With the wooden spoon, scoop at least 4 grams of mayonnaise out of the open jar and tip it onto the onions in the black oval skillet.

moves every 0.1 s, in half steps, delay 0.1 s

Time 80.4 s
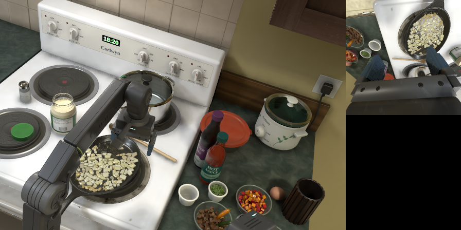C541 R504700436500600500403500523094

hold
R501504504500496500500
R504510514500490500492
R509520528501482498500
R512528539501474496485
R515536550501464496500
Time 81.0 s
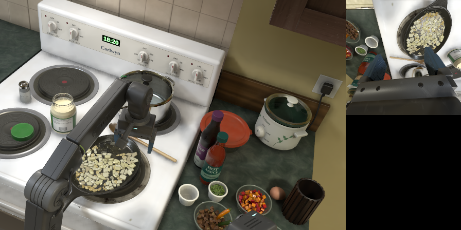C541 R505704442501600501401501511078

R517544561501456496490
R518548566503454497500
R520548568504452495490
R520548568504452495500
R519550570502452494491
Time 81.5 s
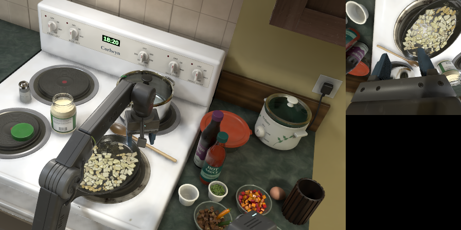C541 R510715457504600503404505473059

R520550568502452494500
R520550568504452495491
R520550566503456497500
R519554564501460496500
R516558561501464496500
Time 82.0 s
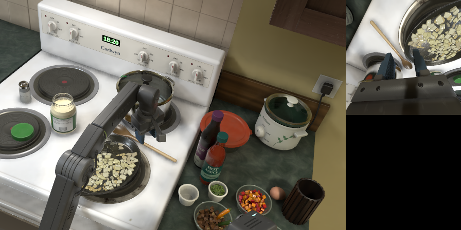C541 R516730477506600507427509433042

R515560556503470497500
R514564552502476499500
R513566548501482498500
R511562541501484498500
R511552534502488499500
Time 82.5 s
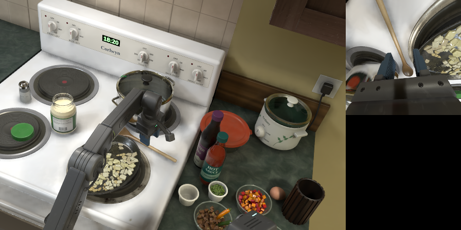C541 R519747490506599509443511418042

R509540528502490499500
R505528520501494498500
R503516511501496498500
hold
hold
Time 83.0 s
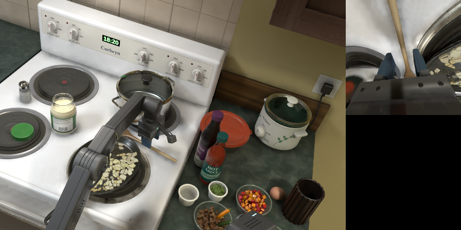C541 R520754495507599511448513415042

R500500500
R500500500500500500495
R500506500
R502516501500500500484
R501526502
R503536505
R503536505
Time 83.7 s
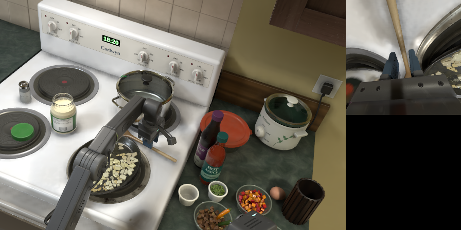C541 R521758495507599511448513415026

R501530502
R502520501
R502514501
hold
R500502500
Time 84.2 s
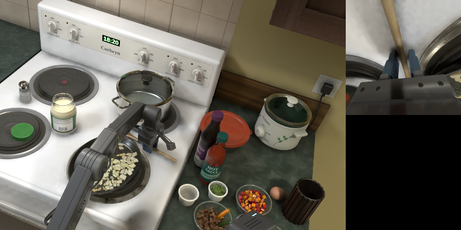C541 R521764496507599511448513415026

R500500500500500500475
hold
hold
hold
hold
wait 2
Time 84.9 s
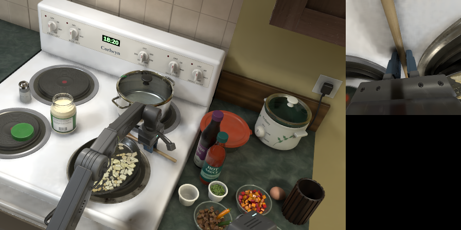C541 R521764496507599511448513415016

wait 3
R499488498
R498472493
R497450489499498496500
R496434486500496494500
R489422486499492489500
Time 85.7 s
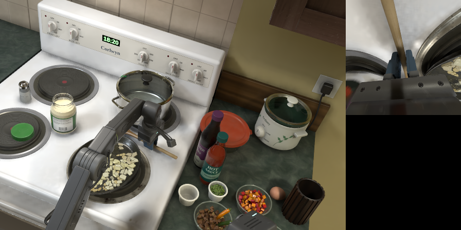C541 R521755494509599511450514415016

R484414491501490484500
R476408497501488475500
R470404502500484471500
R464404502499482468500
R462404503499482468500
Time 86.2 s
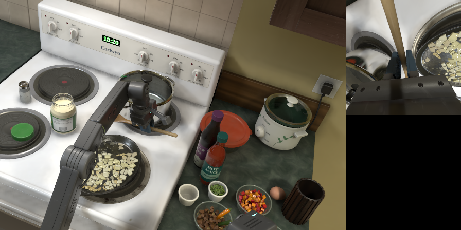C541 R514730493530595513465523409016

R457404504501484469500
R455406504501482467500
R451406502499482466500
R448408506499482468500
R442416512499482466500
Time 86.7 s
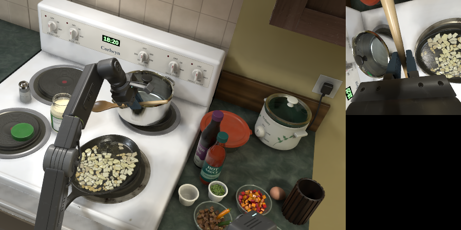C541 R501705494554582519489530405016

R436424519500480465500
R428436527501478463500
R423446536501478461500
R416452538502478459500
R412456539500478458500
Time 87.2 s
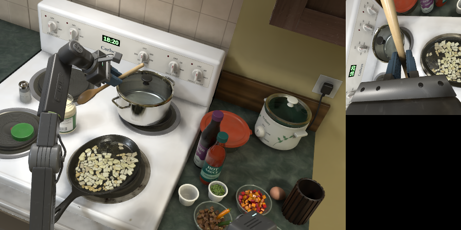C541 R482688501574559532518529406016

R408460538500476458500
R406466535500476458500
R407470533502476459500
R409476534500476458500
R415482534499478460500
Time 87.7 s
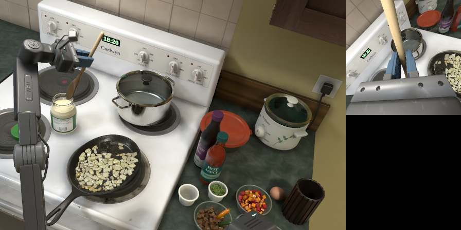C541 R457679511582528549547515413016

R423488529501480463500
R441492522500484471500
R461496513499488481500
R481498507500494492500
hold
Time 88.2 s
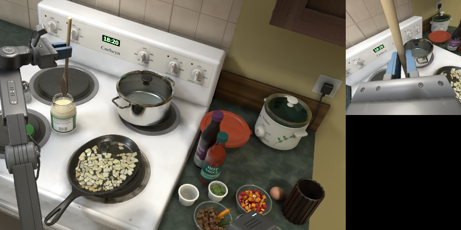C541 R443677516580509560560503420016

hold
R500500500500500500500
R500502500
R500514500500502500500
R502528499500506500500
R502542499500510500500
R502552501498514499500
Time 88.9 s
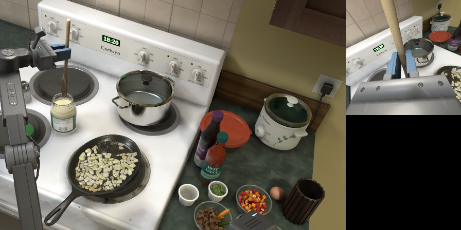C541 R443681516581509557557503418016

R500556500498514499500
R501558498498514499500
R501556498500514500500
R500554500498514499500
R502546501499512498500
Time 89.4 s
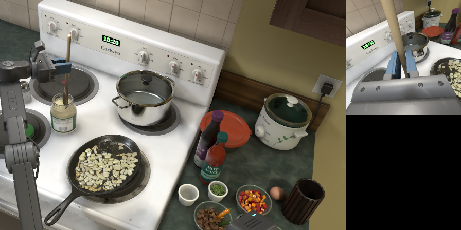C541 R443696516588509546546502411016

R501542502499510498500
R504538501500508500500
R506534500499506504500
R515522500498504514500
R521512498498502527500
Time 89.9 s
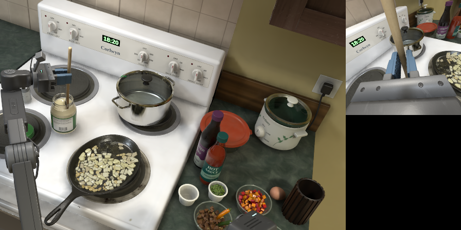C541 R444706516591511539540501408016

R530504498498500535500
R535502500496498536500
R539502501496498536500
R539500503498498537500
R536498504498498535500
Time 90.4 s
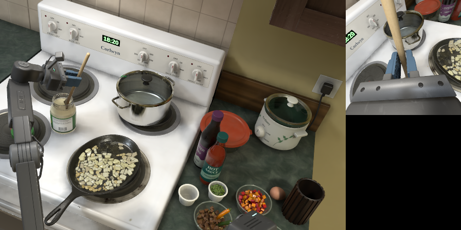C541 R453708516583540539538511408016

R534498504497496532500
R536498504497496530500
R536500504499498533500
R536500506499498531500
R534498506498498529500
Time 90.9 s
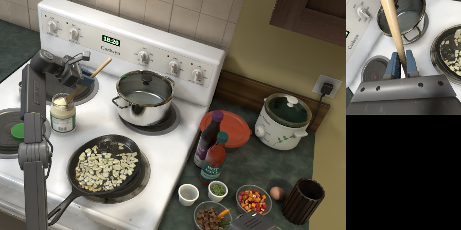C541 R463707517566564540535521409016

R532496505501496525500
R528492504504494522500
R524484503508492521500
R520478502511490520500
R515470498514488515500
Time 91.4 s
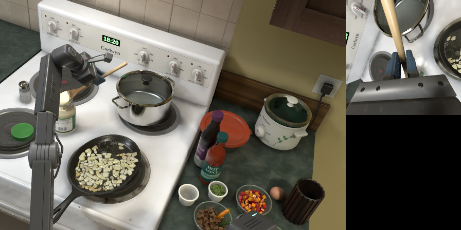C541 R470706518550574545534530411016

R511464497518488511500
R506464495516488509500
R503474497512490508500
R501486498
hold
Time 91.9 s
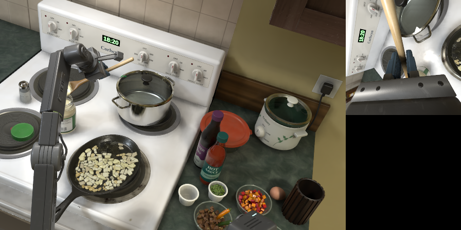C541 R472697518536572560540546421016

hold
hold
hold
hold
hold
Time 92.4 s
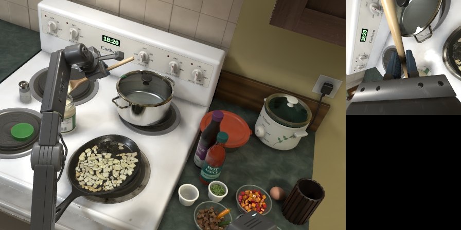C541 R472697518536572560540546421016

hold
hold
hold
R507498492502498499500
R514494479503496497500
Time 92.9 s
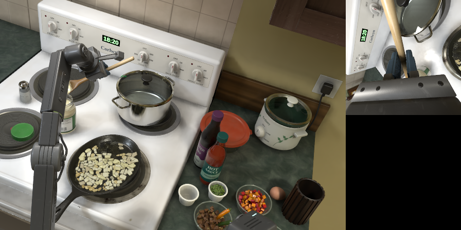C541 R472697517536572560540546421016

R526490462506494493500
R535492446510492493500
R541496431513492491500
R545504424513492491500
R548512420510494493500
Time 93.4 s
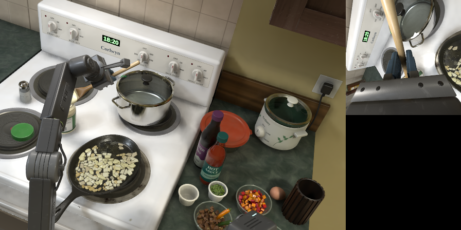C541 R481695504536563568548550428016

R549518418510496495500
R549522417512498495500
R552524415512498495500
R551524413512500495500
R551524411514502496500
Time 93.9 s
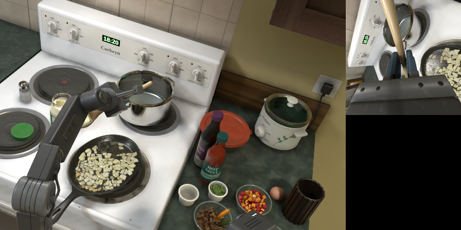C541 R494700482537553576553555436016

R549522410514504494500
R547522412516504494500
R538518421521500494500
R527514437524494490500
R512508458528486489500
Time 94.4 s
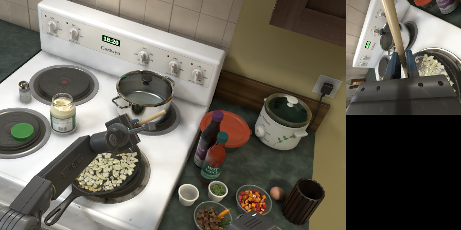C541 R506706459540537584556562445016

R502506473534480489500
R497506482536476490500
R496506486536474492500
R499510489535472496500
R503512490534472497500
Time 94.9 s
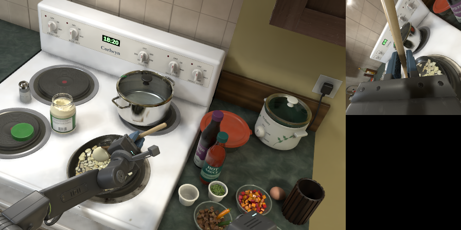C541 R506707453527509596569568474016

R507516492535472502500
R510520493534470504500
R514524494535470508500
R518526497536468513500
R519528499538468513500
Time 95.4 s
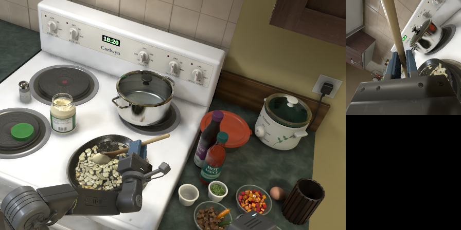C541 R509713451499475597567572519016

R517528499536470513500
R513522500528476510500
R510514501521484508500
R506506502511492505500
hold
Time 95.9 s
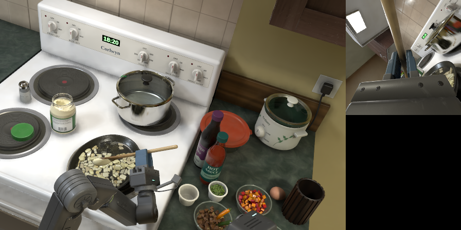C541 R513719451483451585553569550016

hold
hold
hold
hold
R517406499505500533500
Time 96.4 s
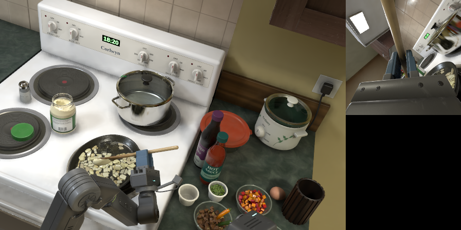C541 R513719451482450585552568551016

R535314496512500566500
R518386495507500540500
R486568498497500476500
R476638503493500454500
R501504498502500501500
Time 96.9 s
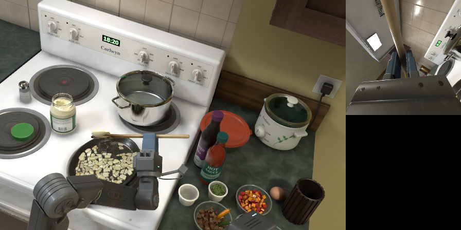C541 R515710450489447584544574552016

R526360497509500548500
R511428497503500524500
R480600503493500467500
R480624503493500460500
R507466498504500514500
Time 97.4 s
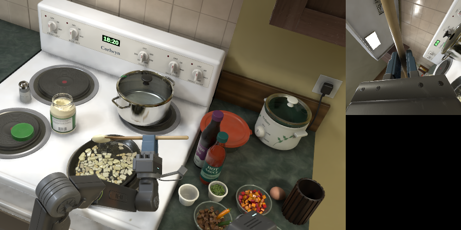C541 R515712451488448584545573551016

R526358497509500548500
R505462497502500513500
R476626503492500456500
R483598501494500469500
R514430496505500526500
